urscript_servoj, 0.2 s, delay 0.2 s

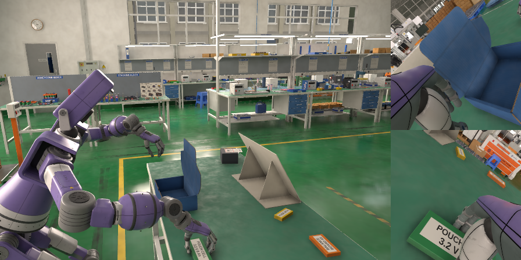R joints 89 72 -70 90 67 -43 22, 568 -409 14, 0 1 -100, 100 3 0, 59, tips 15 10 124, 21 83 126, 4 85 125, -13 80 122. L joints 86 66 -41 129 67 -69 22, 495 187 192, 19 -2 -98, -82 55 -17, 25, tips 15 -26 124, 21 -67 125, 4 -67 125, -13 -67 122. Torso joints 347. Base. Camera 332 -1288 691, 25 94 -24, 97 -26 -2
servoj([1.5474, 1.2642, -1.2164, 1.5676, 1.1760, -0.7456, 0.3842]) # right
rq_move(97) # right
set_thumb([0.015, 0.010, 0.124]) # right
set_index([0.021, 0.083, 0.126]) # right
set_middle([0.004, 0.085, 0.125]) # right
set_ring([-0.013, 0.080, 0.122]) # right
servoj([1.5094, 1.1537, -0.7115, 2.2594, 1.1663, -1.2110, 0.3847]) # left
rq_move(187) # left
set_thumb([0.015, -0.026, 0.124]) # left
set_index([0.021, -0.067, 0.125]) # left
set_middle([0.004, -0.067, 0.125]) # left
set_ring([-0.013, -0.067, 0.122]) # left
set_torso([0.347])
set_base([0.000, 0.000, 0.0000])

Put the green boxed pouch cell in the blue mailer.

servoj([1.5467, 1.2617, -1.2189, 1.5638, 1.1788, -0.7506, 0.3809]) # right
rq_move(144) # right
set_thumb([0.015, 0.012, 0.124]) # right
set_index([0.021, 0.081, 0.126]) # right
set_middle([0.004, 0.082, 0.125]) # right
set_ring([-0.013, 0.081, 0.122]) # right
servoj([1.5101, 1.1524, -0.7119, 2.2587, 1.1660, -1.2120, 0.3846]) # left
set_index([0.021, -0.068, 0.126]) # left
